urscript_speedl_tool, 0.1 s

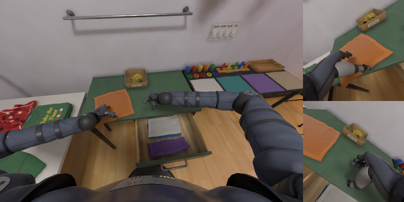R 2 569 415, -15 99 1, -25 -5 97, 50, tips 15 14 124, 21 79 126, 4 79 125, -12 79 121, -27 82 110. L -277 585 327, 9 99 12, 28 9 -96, 73, tips 62 -30 120, 22 -116 119, 4 -121 122, -14 -124 115, -34 -114 95. Base. Head 0 52. Camera 1457, 0 79 62, 100 0 0

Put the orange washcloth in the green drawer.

speedl(in_tool([0.000, 0.000, 0.000, 0.00, 0.00, 0.00]), a=5) # right
rq_move(121) # right
set_thumb([0.000, 0.000, 0.000]) # right
set_index([0.000, 0.000, 0.000]) # right
set_middle([0.000, 0.000, 0.000]) # right
set_ring([0.000, 0.000, 0.000]) # right
set_little([0.000, 0.000, 0.000]) # right
speedl(in_tool([0.000, 0.000, 0.000, 0.00, 0.00, 0.00]), a=5) # left
rq_move(0) # left
set_thumb([0.000, 0.000, 0.000]) # left
set_index([-0.004, 0.031, 0.015]) # left
set_middle([0.000, 0.025, 0.003]) # left
set_ring([-0.001, 0.023, 0.010]) # left
set_little([0.009, 0.025, 0.019]) # left
set_base([0.000, 0.000, 0.00])
set_head([0.00, 0.00])
